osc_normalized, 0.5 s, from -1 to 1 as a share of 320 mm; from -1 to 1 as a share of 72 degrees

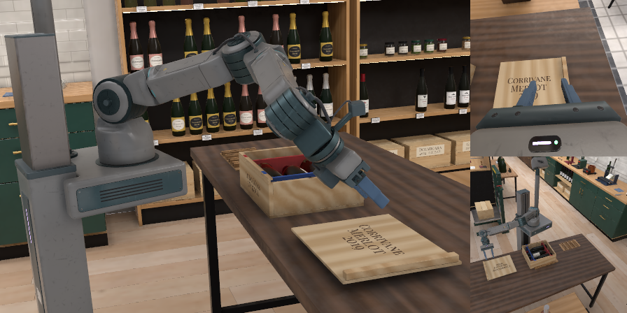R 282 -677 971, 66 -18 -73, -26 -96 0, 50. Base. Camera -413 -1408 1306, 48 84 -25, 86 -50 -5

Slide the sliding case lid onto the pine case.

[-0.029, -0.142, -0.139, 0.001, -0.001, 0.005, 0.08, 0.000, 0.000, 0.000]
